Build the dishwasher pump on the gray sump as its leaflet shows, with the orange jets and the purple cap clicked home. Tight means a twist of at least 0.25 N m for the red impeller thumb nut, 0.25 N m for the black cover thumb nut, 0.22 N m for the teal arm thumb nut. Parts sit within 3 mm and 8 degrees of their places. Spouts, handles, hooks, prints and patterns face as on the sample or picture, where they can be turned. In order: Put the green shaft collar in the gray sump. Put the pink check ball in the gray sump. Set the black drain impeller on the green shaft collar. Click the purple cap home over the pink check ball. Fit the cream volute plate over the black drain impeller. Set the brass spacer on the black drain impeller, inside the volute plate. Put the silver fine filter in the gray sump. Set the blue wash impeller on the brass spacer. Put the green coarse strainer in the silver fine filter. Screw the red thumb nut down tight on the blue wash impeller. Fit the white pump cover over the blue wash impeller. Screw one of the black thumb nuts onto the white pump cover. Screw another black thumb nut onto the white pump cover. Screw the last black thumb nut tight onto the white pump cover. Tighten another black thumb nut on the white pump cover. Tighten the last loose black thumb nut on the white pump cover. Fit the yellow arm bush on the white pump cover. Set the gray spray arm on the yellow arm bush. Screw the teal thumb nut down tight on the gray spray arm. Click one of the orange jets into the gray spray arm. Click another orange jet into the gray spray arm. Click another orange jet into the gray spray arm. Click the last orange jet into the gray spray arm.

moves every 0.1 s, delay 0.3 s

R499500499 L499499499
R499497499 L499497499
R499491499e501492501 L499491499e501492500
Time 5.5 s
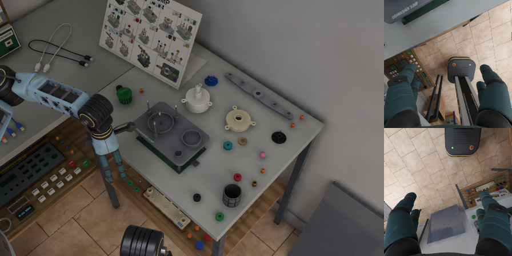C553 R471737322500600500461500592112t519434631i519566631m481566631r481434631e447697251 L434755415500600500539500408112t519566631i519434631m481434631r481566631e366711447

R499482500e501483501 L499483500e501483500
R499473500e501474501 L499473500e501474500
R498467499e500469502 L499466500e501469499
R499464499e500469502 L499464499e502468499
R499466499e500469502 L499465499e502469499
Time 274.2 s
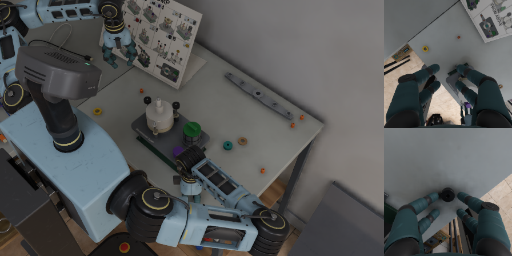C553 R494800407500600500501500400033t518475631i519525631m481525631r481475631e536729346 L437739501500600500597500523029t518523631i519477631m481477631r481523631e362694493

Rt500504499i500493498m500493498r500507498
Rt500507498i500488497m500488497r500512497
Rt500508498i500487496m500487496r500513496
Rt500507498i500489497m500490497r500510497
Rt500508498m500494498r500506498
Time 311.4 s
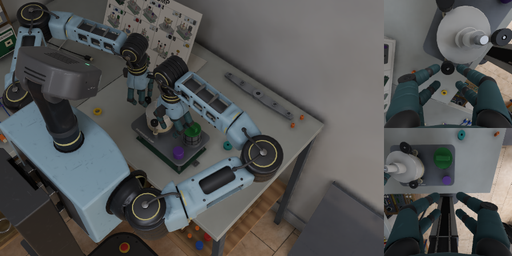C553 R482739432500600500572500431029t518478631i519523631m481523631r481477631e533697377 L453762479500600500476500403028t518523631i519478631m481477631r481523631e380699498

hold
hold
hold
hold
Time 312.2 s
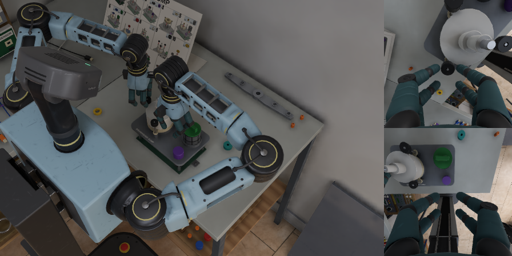C553 R482739432500600500572500431029t518478631i519523631m481523631r481477631e533697377 L453762479500600500483500401028t518523631i519478631m481477631r481523631e379699498

hold
hold
hold
hold
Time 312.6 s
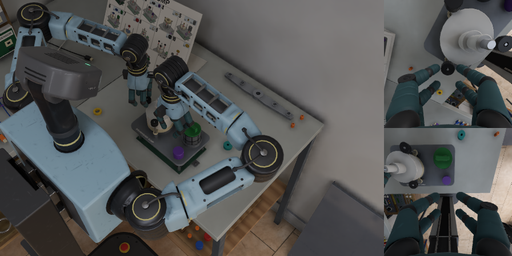C553 R482739432500600500572500431029t518478631i519523631m481523631r481477631e533697377 L453762479500600500483500401028t518523631i519478631m481477631r481523631e380699498

hold
hold
hold
hold
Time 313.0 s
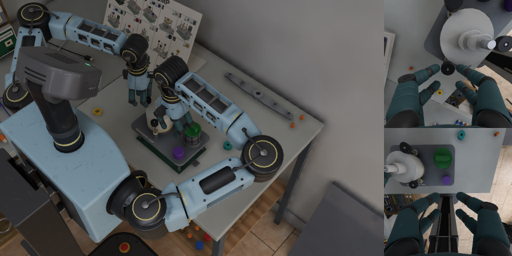C553 R482739432500600500572500431029t518478631i519523631m481523631r481477631e533697377 L453762479500600500483500401028t518523631i519478631m481477631r481523631e380699498

hold
hold
hold
hold
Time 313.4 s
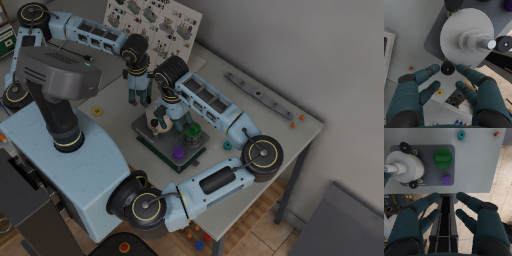C553 R482739432500600500572500431029t518478631i519523631m481523631r481477631e533697377 L453762479500600500483500401028t518523631i519478631m481477631r481523631e380699498

Lt500490500i500508500m500510500r500491500
Lt500489500i500511500m500512500r500489500
Lt500496500i500504500m500504499r500496500
L499500500t500489494i500518492m500517492r500484493
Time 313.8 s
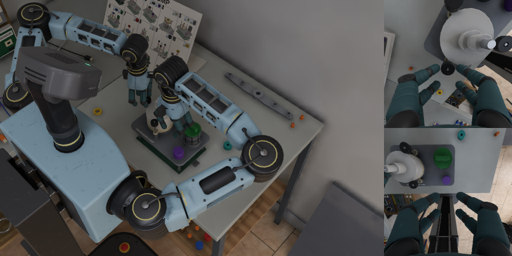C553 R482739432500600500572500431029t518478631i519523631m481523631r481477631e533697377 L453762479500600500483500401028t518522631i519478631m481477631r481523631e380699498

Lt500478487i500535479m500530480r500470481
Lt500471482i500543469m500537472r500463472
L500499499500503500500t500471483m500529478r500471478
L500499501500510500500t500469482i500543469m500529477r500470477
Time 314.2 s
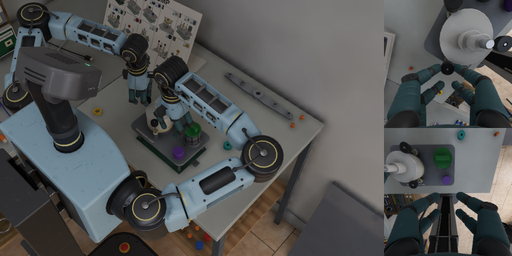C553 R482739432500600500572500431029t518478631i519523631m481523631r481477631e533697377 L453762479500600500483500401018t518517631i519482631m481492628r481509628e379699498

L500499502500517500500t501470483e501497500
L500499503500523500500
L501499503500525500500
L502499503500526500500
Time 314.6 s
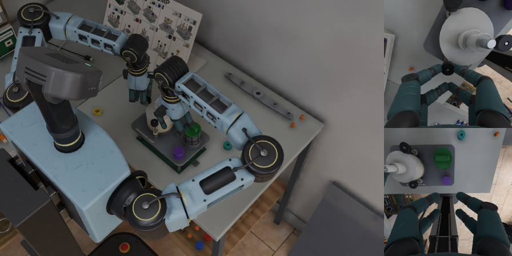C553 R482739432500600500572500431029t518478631i519523631m481523631r481477631e533697377 L453762479500600500478500402016t518516630i519483630m481496626r481505626e380699498

L502499503500526500500
L502499502500526500500
L502499502500526500500
L503499502500526500500
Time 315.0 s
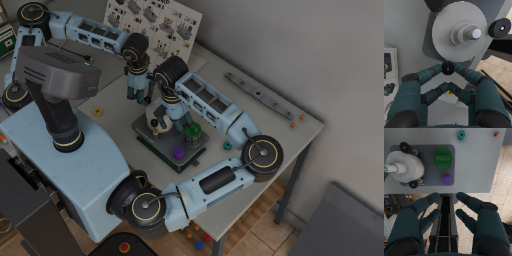C553 R482739432500600500572500431029t518478631i519523631m481523631r481477631e533697377 L454762480500600500453500412016t520516630i519483630m481496626r481505626e380699498

L503498502500526500500
L503499502500527499500
L504499501500527499500
L504499501500527500500
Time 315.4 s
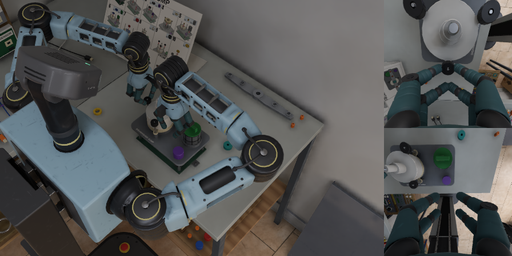C553 R482739433500600500572500431029t518478631i519523631m481523631r481477631e533697377 L454762481500600500430500428016t520516630i519483630m481496626r481505626e380699498

L504499501500526500500e505497500
L504499500500526500500t498470483i501543468
L504498500500525500500i501543468
L503499499500520500500i501543468
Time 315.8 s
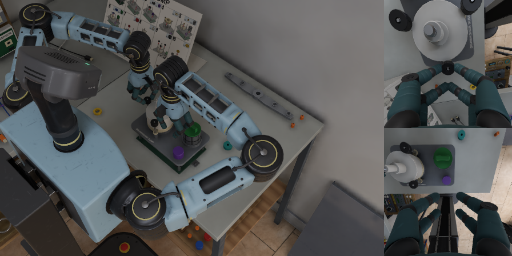C553 R482739433500600500572500431029t518478631i519523631m481523631r481477631e533697377 L455762482500600500414500448016t520516630i519483630m481496626r481505626e381700498

L502499499500515500500i502543468
L502499499500511500500i502543468
L502498499500510500500i502543468
L502498499500510500500i502543468
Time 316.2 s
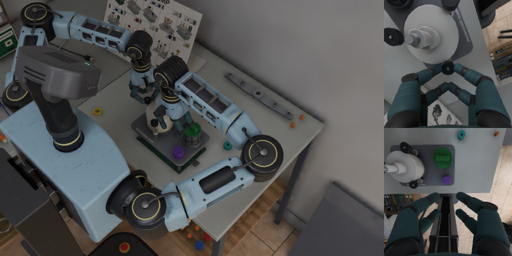C553 R482739433500600500572500431029t518478631i519523631m481523631r481477631e533697377 L456762482500600500403500474016t520516630i519483630m481496626r481505626e382699498

L502499499500510500500i502543468
L502499499500510500500i502543467
L502499499500510500500i502543467
L501499499500509500500i502543467
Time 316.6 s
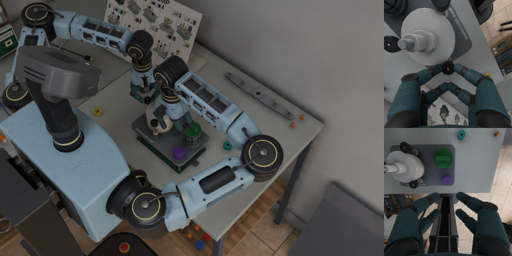C553 R482739433500600500572500431029t518478631i519523631m481523631r481477631e533697377 L457762483500600500401500484016t520516630i519483630m481496626r481505626e383699498

L501499499500510500500i503543467
L501499499500510500500i503543467
L501499501500508500500t498470484i503543468
L501498502500505500500i503542468
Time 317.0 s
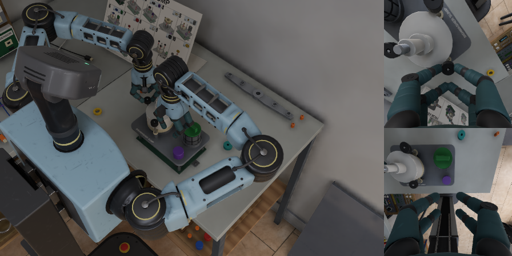C553 R482739432500600500572500431029t518478631i519523631m481523631r481477631e533697377 L457762482500600500400500494016t520516630i519483630m481496626r481505626e383699498

L500498502i503542468
Li503542468
Li503542468
Li503542468
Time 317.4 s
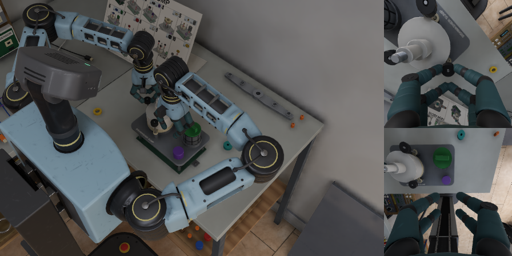C553 R482739432500600500572500431029t518478631i519523631m481523631r481477631e533697377 L458762482500600499400500502015t520516630i519484630m481496626r481505626e384700498

L499500500i503542468
Li503542468
Li503542468
Li504543468
L499500500i504543468
Li504543468
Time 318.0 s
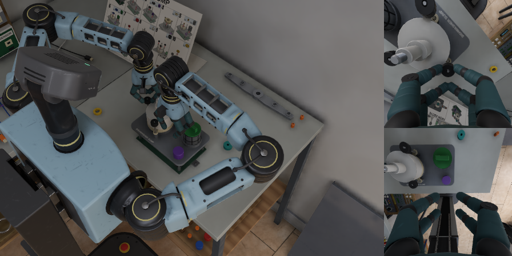C553 R482739432500600500572500431029t518478631i519523631m481523631r481477631e533697377 L458762482500600500400500502015t519516630i519484630m481496626r481505626e383700498

Lr500471477
Lm500528477r500472477
Lt499471484m500527477
Lt499483493i500527486m500515489r500485489
Lt500498499i500503499m500498499r500502499
Lt500502500i500498500m500494500r500506500
L499500500t500504500i500496500m500492501r500508501
Lt500508500i500492500m500485503r500514503
Lt500510501i500490501m500484504r500515504
Lt500506501i500490501m500486504r500513504
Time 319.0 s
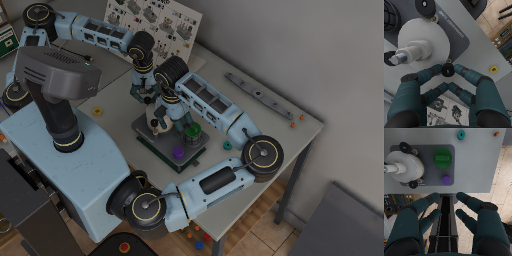C553 R482739432500600500572500431029t518478631i519523631m481523631r481477631e533697377 L458762482500600499400500502020t519518630i519482630m481492625r481509626e383700498

Li500490501m500491503
L499499499500493500500t499498500i500501500m500498501r500501501
L498498501500479500500t499489497i500518496m500515496r500485496
L495497501500465500500t500478492i500535487m500531487r500468487
